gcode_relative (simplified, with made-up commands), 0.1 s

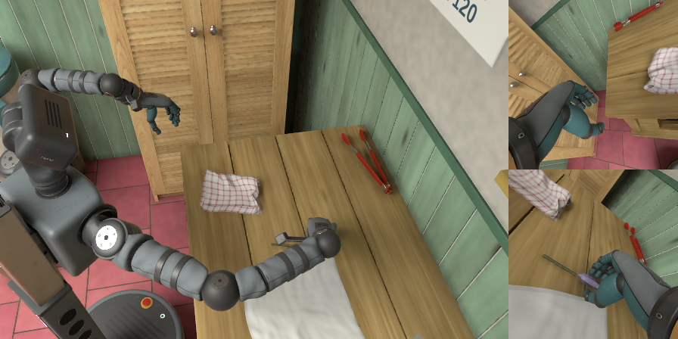R 425 -499 867, 4 2 -100, 85 52 4, 33, tips 15 23 124, 21 71 125, 4 71 125, -13 72 122, -27 74 109. L 451 61 975, 2 -14 -99, -96 29 -6, 44, tips 15 -18 125, 21 -76 126, 4 -77 125, -13 -77 121, -28 -79 109. Camera -163 -738 1879, 53 39 -75, 60 -80 0

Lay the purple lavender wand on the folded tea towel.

T1 G91 G1 X0.0 Y0.0 Z0.0 A0.0 B0.0 C0.0 S30.8
T1 M100 (thumb) -0.1 2.3 -0.1
T1 M100 (index) 0.0 -2.2 0.0
T1 M100 (middle) 0.0 -2.1 0.0
T1 M100 (ring) 0.0 -3.9 0.0
T1 M100 (little) -0.1 -1.8 0.0
T2 G91 G1 X0.0 Y0.0 Z0.0 A0.0 B0.0 C0.0 S43.8
